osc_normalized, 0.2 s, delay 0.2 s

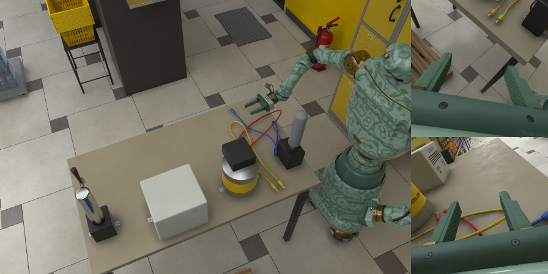R 558 -396 124, 99 1 -16, -2 -99 -16, 57. L 471 318 171, 48 -67 -57, -81 -58 0, 78. Base. Camera 1248 733 1564, -22 -58 -79, -92 39 -3

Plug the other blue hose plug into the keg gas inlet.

[0.039, -0.072, 0.001, 0.034, 0.019, -0.220, -0.04, 0.000, 0.000, 0.000, 0.000, 0.000, 0.000, -0.41, 0.000, 0.000, 0.000]
